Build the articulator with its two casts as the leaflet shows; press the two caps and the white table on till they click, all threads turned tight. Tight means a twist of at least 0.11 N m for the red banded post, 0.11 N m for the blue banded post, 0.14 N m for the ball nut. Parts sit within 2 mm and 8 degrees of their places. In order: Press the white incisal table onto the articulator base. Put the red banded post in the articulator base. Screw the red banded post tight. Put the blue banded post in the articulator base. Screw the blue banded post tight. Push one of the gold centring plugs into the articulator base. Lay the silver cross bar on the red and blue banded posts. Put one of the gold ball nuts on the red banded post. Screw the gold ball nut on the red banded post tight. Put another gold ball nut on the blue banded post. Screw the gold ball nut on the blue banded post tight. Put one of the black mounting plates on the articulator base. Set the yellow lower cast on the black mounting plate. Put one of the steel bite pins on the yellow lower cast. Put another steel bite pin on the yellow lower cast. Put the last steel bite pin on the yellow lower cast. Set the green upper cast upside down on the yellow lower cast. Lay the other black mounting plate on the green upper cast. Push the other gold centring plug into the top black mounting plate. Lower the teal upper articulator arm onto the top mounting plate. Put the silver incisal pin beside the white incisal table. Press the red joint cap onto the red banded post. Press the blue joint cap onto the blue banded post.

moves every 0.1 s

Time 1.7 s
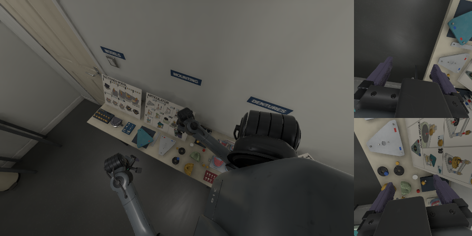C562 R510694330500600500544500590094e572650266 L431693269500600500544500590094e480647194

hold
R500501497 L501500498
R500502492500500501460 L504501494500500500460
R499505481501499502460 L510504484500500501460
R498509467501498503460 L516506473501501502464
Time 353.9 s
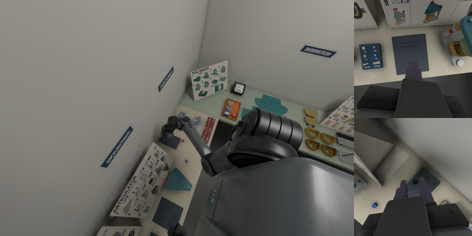C562 R473719322465592484456499590030e543653269 L491721196468591527564500577000e474634116

R499501501500501501500 L500502500500500500500
hold
hold
R500500500
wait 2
R500501500
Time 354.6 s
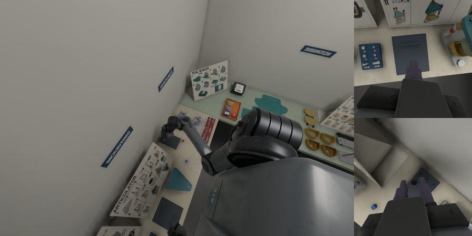C562 R473720323464592484457499590030e543653269 L491721196468591527564500577000e474634116

R499503500501500499500
R499508500501500498500
R499512500500500498500
R498513500
R498512500500500499500
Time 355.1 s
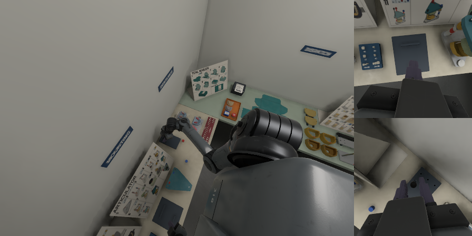C562 R472725323466593484457499590030e546653272 L491721196468591527564500577000e474634116

R500509500
R500505501
R500502500
hold
hold
R500500500500500500470
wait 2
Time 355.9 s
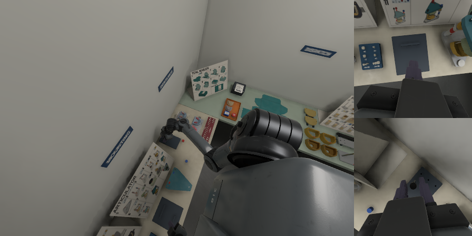C562 R472727323467593485457500590030e547653273 L491721196468591527564500577000e474634116

hold
hold
hold
hold
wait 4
Re510501512
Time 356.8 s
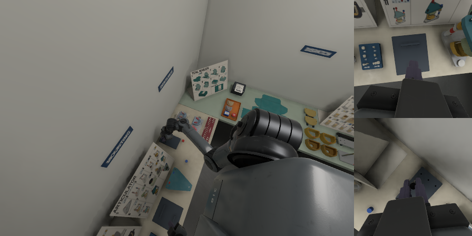C562 R472727323467593485457500590015e547653273 L491721196468591527564500577000e474634116

Re518500523
Re519499527
Re518497528
Re518496529
Re517494530
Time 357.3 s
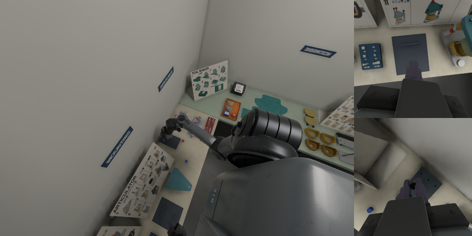C562 R472727323467593485457499590015e557652288 L491721196468591527564500577000e474634116

Re515493531
Re514491531
Re512489532
Re510487532
Re508486532
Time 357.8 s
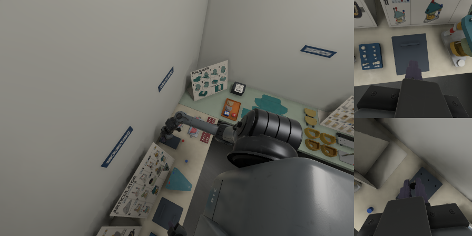C562 R472727323466593484457500590015e564647306 L491721196468591527564500577000e474634116

Re506485531
Re504484530
Re501483530
Re499482529
Re498484524
